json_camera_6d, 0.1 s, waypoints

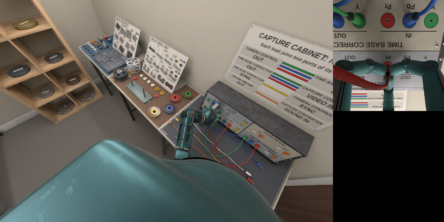R 319 -24 750, 72 -47 51, -53 -85 -4, 8, tips 0 -13 134, 10 6 134, -11 6 133. Base. Camera 1614, 0 -55 -84
{"arm": {"position": [0.319, -0.024, 0.750], "rotation": [-0.450, 0.245, 0.859, -0.529, -0.848, -0.036], "gripper": 0.008, "thumb": [0.000, -0.013, 0.134], "index": [0.010, 0.006, 0.134], "middle": [-0.011, 0.006, 0.133]}, "base": [0.000, 0.000, 0.000]}

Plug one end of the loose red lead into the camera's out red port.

{"arm": {"position": [0.319, -0.024, 0.750], "rotation": [-0.458, 0.248, 0.854, -0.525, -0.851, -0.034], "gripper": 0.011, "thumb": [0.000, -0.015, 0.134], "index": [0.012, 0.007, 0.134], "middle": [-0.012, 0.008, 0.133]}, "base": [0.000, 0.000, 0.000]}
